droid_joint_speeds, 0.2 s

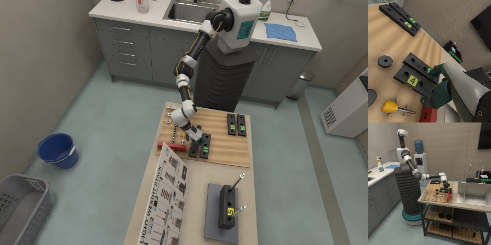R joints 19 43 70 73 -76 -72, 465 -467 68, 7 -5 -100, 59 81 0, 53, tips 15 13 125, 24 81 126, 6 81 125, -10 40 66, -22 39 60. Torso joints 410. Base. Camera 967 -811 1048, -53 28 -80, 38 92 7

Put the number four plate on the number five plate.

[-0.05, -0.12, 0.04, -0.10, 0.04, -0.01, 0.45, 0.000, 0.000, 0.000, 0.000, 0.000, 0.000, 0.000, 0.000, 0.000, 0.000, 0.000, 0.000, 0.000, 0.000, 0.000, 0.000, 0.000, 0.000, 0.00]
